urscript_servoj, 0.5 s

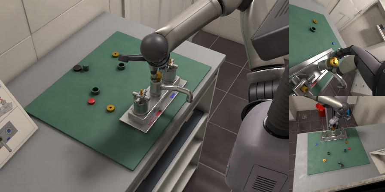R joints 149 41 47 121 -76 -103 142, 398 -196 122, 0 -1 -100, 12 -99 1, 26, tips 13 19 104, 21 59 106, 5 58 105, -8 37 47. Torso joints 612. Camera 148 544 815, 26 -66 -71, -93 -37 1
servoj([2.5961, 0.7217, 0.8138, 2.1203, -1.3255, -1.7991, 2.4739])
rq_move(172)
set_thumb([0.013, 0.019, 0.104])
set_index([0.021, 0.059, 0.106])
set_middle([0.005, 0.058, 0.105])
set_ring([-0.008, 0.037, 0.047])
set_torso([0.612])

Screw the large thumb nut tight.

servoj([2.6133, 0.7420, 0.8125, 2.1501, -1.3592, -1.7774, 2.4164])
rq_move(159)
set_thumb([0.013, 0.017, 0.104])
set_index([0.021, 0.061, 0.106])
set_middle([0.005, 0.060, 0.105])
set_ring([-0.008, 0.036, 0.047])
